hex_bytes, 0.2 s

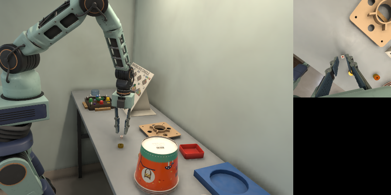R -85 492 997, -1 100 1, 99 1 -16, 28. Base. Camera 543, 2 31 95, 100 -7 0

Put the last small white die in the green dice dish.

7FB80A828800800800CB7800800800
